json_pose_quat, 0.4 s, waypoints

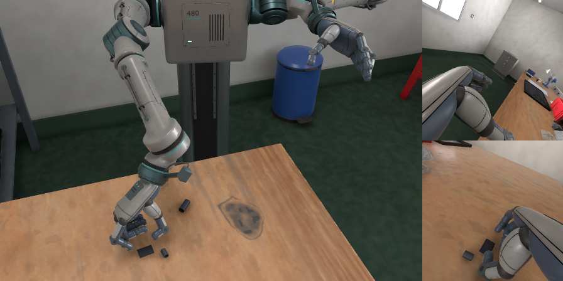R 797 -166 20, 33 16 -93, 45 -89 1, 22, tips 17 20 105, 16 76 106, 6 37 87, -9 31 78, -18 32 70. L 582 252 301, 87 -38 -33, -41 -91 -4, 93, tips 15 10 122, 21 -103 119, 4 -105 123, -13 -106 119, -28 -102 98. Camera 1349 -61 746, -77 5 -64, 6 100 0
{"right": {"position": [0.797, -0.166, 0.020], "rotation": [0.040, -0.956, -0.227, -0.184], "gripper": 0.022, "thumb": [0.017, 0.020, 0.105], "index": [0.016, 0.076, 0.106], "middle": [0.006, 0.037, 0.087], "ring": [-0.009, 0.031, 0.078], "little": [-0.018, 0.032, 0.070]}, "left": {"position": [0.582, 0.252, 0.301], "rotation": [0.107, 0.794, -0.184, 0.570], "gripper": 0.093, "thumb": [0.015, 0.010, 0.122], "index": [0.021, -0.103, 0.119], "middle": [0.004, -0.105, 0.123], "ring": [-0.013, -0.106, 0.119], "little": [-0.028, -0.102, 0.098]}}

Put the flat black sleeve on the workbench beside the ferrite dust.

{"right": {"position": [0.799, -0.163, -0.005], "gripper": 0.021, "index": [0.016, 0.077, 0.106], "middle": [0.006, 0.036, 0.087], "little": [-0.018, 0.032, 0.071]}, "left": {"rotation": [0.107, 0.793, -0.184, 0.570]}}
